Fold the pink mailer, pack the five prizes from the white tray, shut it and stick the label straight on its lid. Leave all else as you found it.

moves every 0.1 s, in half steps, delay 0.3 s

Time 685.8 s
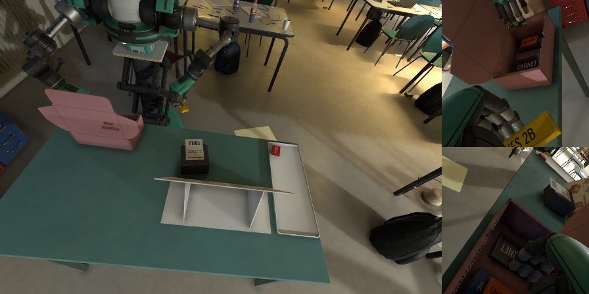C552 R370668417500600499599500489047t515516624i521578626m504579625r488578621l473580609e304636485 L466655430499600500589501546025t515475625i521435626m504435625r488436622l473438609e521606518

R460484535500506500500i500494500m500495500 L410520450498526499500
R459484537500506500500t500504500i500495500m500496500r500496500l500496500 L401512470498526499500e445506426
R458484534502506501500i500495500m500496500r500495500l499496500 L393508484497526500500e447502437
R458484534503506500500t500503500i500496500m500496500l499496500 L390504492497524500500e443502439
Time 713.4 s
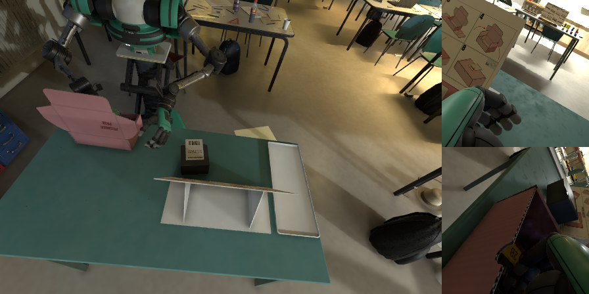C552 R394690410498592462600499493000t514543623i522552625m504551625r488551622l472553609e314649489 L443655372433553448439500579046t515484624i521422625m504423625r488422622l473419609e506634488

L485502534500502500500e515494516
L494504542500506500500
L497504542500510500500
L489506542502516501500t500501500
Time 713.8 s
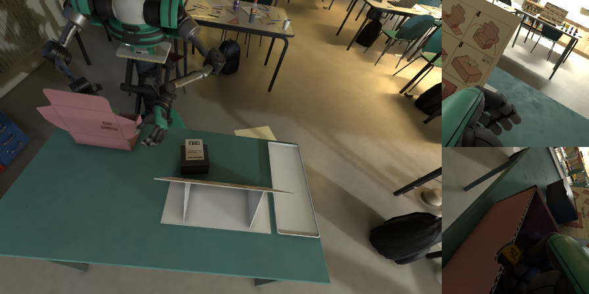C552 R394690410498592462600499493000t514543623i522552625m504551625r488551622l472553609e314649489 L439654376433553448439500579046t515484624i521422625m504423625r488422622l473419609e506635488

L481506536502522501500
L470504530500528500500t500504500
L462502525500532500500
L457498515500536500500t501506501
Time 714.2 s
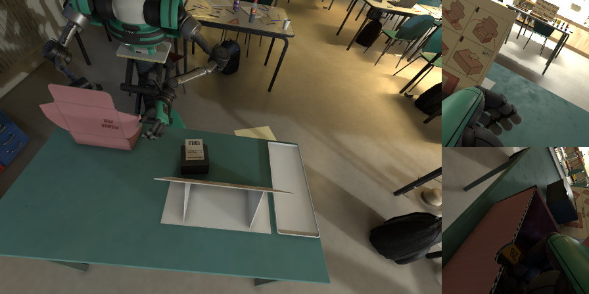C552 R394690410498592462600499493000t514543623i522552625m504551625r488551622l472553609e314649489 L438655385429553454445500584043t515481624i521422625m504423625r488422622l473419609e511633494

L455494507500538500500t501506501
L454492501500540500500
L452490497500538500500
L449492495500534500500t503504500
